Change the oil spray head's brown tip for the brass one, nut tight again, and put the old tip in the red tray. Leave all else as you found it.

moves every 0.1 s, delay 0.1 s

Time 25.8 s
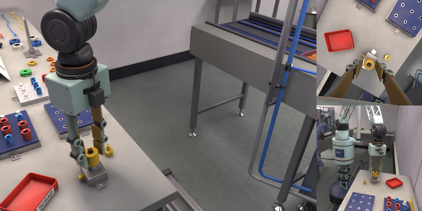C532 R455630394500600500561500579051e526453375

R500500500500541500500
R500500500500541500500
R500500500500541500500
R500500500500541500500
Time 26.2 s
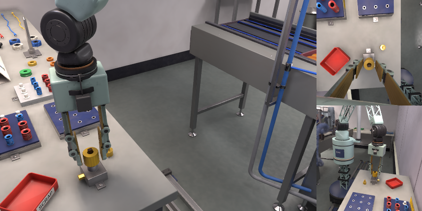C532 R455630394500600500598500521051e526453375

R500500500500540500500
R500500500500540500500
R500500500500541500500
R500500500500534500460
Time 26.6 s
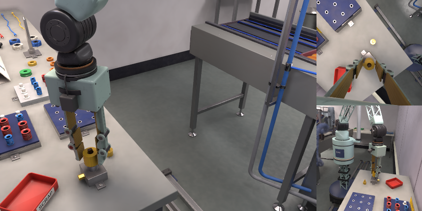C532 R455630394500600500595500468051e526453375

R500500500500516500460
R500500500500495500460
R500500500500476500460
R500500500500464500490
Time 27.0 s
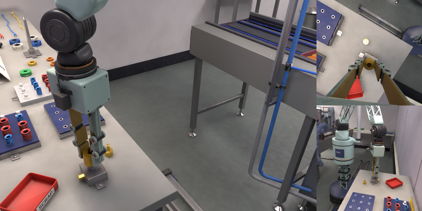C532 R455630394500600500586500449039e526453375

R500500500500460500490
R500500500500460500490
R500500500500461500500
R500500500500461500500
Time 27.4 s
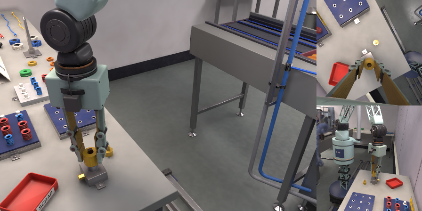C532 R455630394500600500600500498039e526453375

R500500500500461500500
R500500500500460500500
R500499500500460500500
R500499500500461500500
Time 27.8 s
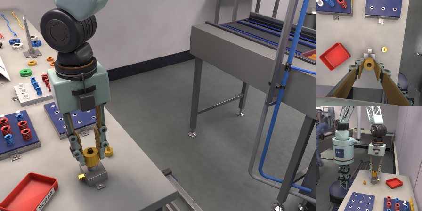C532 R455630394500600500578500562039e527453375

R500499500500461500500
R500499500500461500500
R500499500500461500500
R501499500500461500500
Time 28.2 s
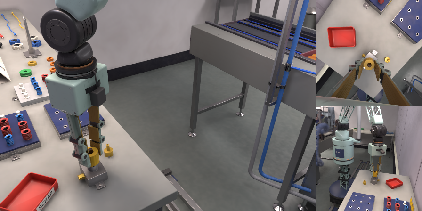C532 R455630394500600500537500593039e527453375

R501499500500461500500
R501499500500461500500
R500499500500460500500
R500499500500460500500
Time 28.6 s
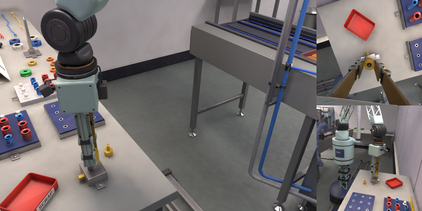C532 R455630394500600500471500596039e527453375

R500499500500461500500
R500499500500461500500
R500498500500461499500
R500498500500460500500
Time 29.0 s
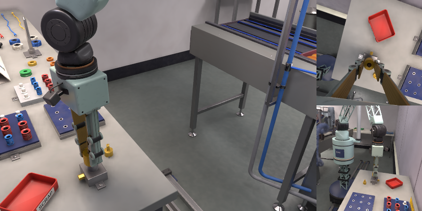C532 R455630394500600500422500562039e527453375

R500498500500460500500
R500498501500461500500
R500498500500461500500
R500498501500461500500
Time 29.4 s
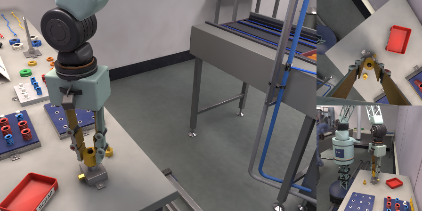C532 R455630394500600500400500506039e527453375

R500498500500461500500
R500498500500461500500
R500499500500461500500
R500500500500461500500
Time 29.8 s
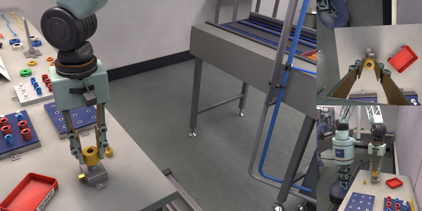C532 R455629394500600500411500455039e527453375

R501500500500460500500
R501500500500468500500
R500500500500484500500
hold
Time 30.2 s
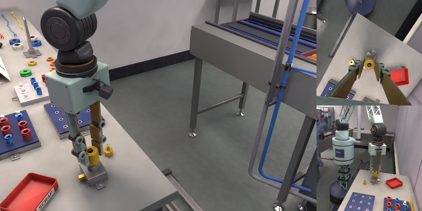C532 R455629394500600500451500413039e527453375

hold
hold
R500494500
R500486500
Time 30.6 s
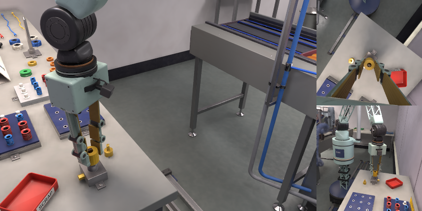C532 R455628394500600500451500413039e527452375

R500475498500502500500
R498469493500507500500
R493474479500518499500
R488483466500528499500
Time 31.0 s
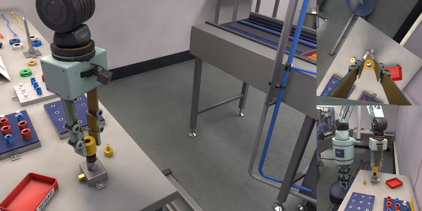C532 R454618391499600500444499417039e532447373

R485498461500533499500
R487509463500534500500
R488523469499535500500
R492537477499537501500
